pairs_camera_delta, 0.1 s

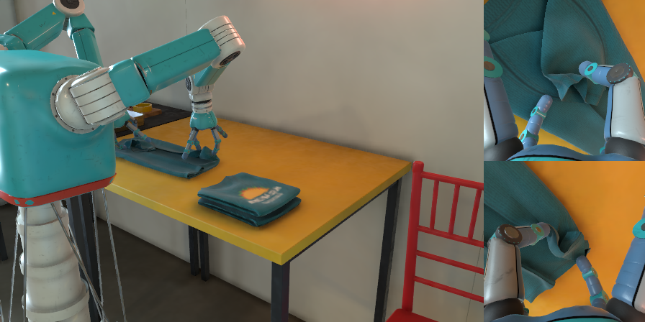R -111 -37 1486, 6 91 41, 80 20 -57, 47, tips 0 -31 123, 96 0 109, 0 30 123, -96 0 109. L -370 -69 1578, 31 73 62, 49 -67 55, 48, tips 0 31 123, 95 0 110, 0 -31 123, -97 0 108. Base. Camera 534, -1 -93 -36

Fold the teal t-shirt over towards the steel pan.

R: position x=-1 y=+0 z=-1 rotation rx=+0.0 ry=+0.0 rz=+0.2 grip=+1 thumb thumb_x=+0 thumb_y=-1 thumb_z=+0 index index_x=+1 index_y=+0 index_z=+0 middle middle_x=+0 middle_y=+1 middle_z=+0 ring ring_x=+0 ring_y=+0 ring_z=+0 | L: position x=-3 y=+1 z=-3 rotation rx=-1.0 ry=-0.1 rz=+1.7 grip=+1 thumb thumb_x=+0 thumb_y=-1 thumb_z=+0 index index_x=+2 index_y=+0 index_z=-2 middle middle_x=+0 middle_y=+0 middle_z=+0 ring ring_x=+1 ring_y=+0 ring_z=+0
